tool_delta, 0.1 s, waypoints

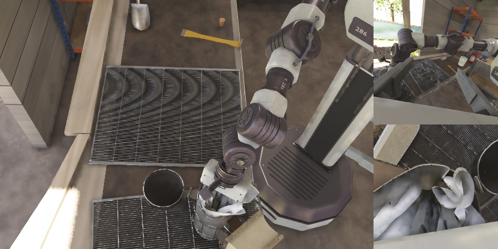R 98 917 329, -15 95 -27, -87 0 50, 19. L 386 638 386, -73 11 67, 68 4 73, 104. Camera 1056, 2 84 54, 100 -3 0

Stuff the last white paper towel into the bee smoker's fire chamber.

R504505459500501500501 L500500501500500500500
